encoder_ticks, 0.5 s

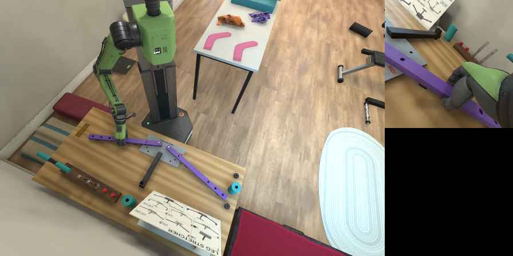R joints -29 32 111 -50 48, 335 -341 28, 3 -1 -100, 91 -41 3, 35, tips 15 23 125, 21 73 125, 4 73 125, -13 72 122. Torso joints 784. Base. Camera 939 -154 1139, -44 21 -88, 34 94 5
1723,2407,3305,1485,2589,35,15,23,125,21,73,125,4,73,125,-13,72,122,784,0,0,2048

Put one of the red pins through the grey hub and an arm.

1716,2419,3326,1472,2602,44,15,17,125,21,76,125,4,77,125,-13,77,122,784,0,0,2048
